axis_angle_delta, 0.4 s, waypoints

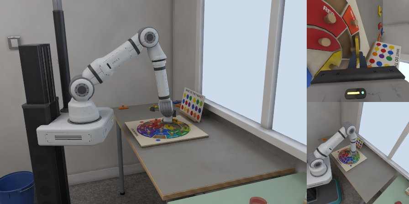R 484 314 51, 10 81 -57, 7 57 82, 8. Base. Camera 482 -1238 575, -6 96 -26, 100 6 -2

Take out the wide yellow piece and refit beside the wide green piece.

position: 0.1 -1.8 7.5; rotation: 0.13 0.74 -0.65 8.0; gripper: 0.0
